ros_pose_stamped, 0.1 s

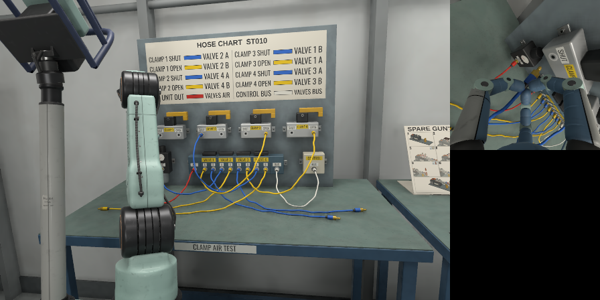R 593 226 259, 63 -3 -78, 33 -89 30, 7, tips 0 -10 133, 13 8 130, -8 6 133. Base. Camera -699 -310 463, 97 16 -19, 15 -99 -4
pose: {position: {x: 0.5935, y: 0.2264, z: 0.2592}, orientation: {x: 0.919, y: 0.212, z: 0.320, w: 0.089}}
gripper: {position: 0.0075}
thumb: {thumb_x: 0.0000, thumb_y: -0.0096, thumb_z: 0.1329}
index: {index_x: 0.0132, index_y: 0.0080, index_z: 0.1303}
middle: {middle_x: -0.0080, middle_y: 0.0063, middle_z: 0.1335}
base: {forward: 0.0000, left: 0.0000, turn_left: 0.000}

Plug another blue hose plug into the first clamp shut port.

pose: {position: {x: 0.6091, y: 0.2267, z: 0.2552}, orientation: {x: 0.918, y: 0.213, z: 0.322, w: 0.089}}
gripper: {position: 0.0000}
thumb: {thumb_x: 0.0000, thumb_y: -0.0066, thumb_z: 0.1304}
index: {index_x: 0.0133, index_y: 0.0072, index_z: 0.1303}
middle: {middle_x: -0.0023, middle_y: 0.0013, middle_z: 0.1292}
base: {forward: -0.0002, left: 0.0000, turn_left: 0.000}
